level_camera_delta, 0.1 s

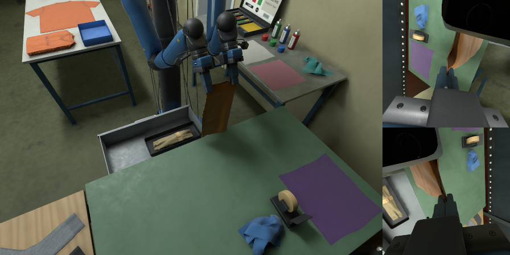R 77 520 615, 29 81 -51, 32 -58 -75, 5. L 188 521 667, 21 81 -55, -37 59 72, 3. Base. Camera 1007, 1 78 63, 100 -2 0

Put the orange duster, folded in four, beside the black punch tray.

R499500500500500500499 L499500500500500500502 B496462500
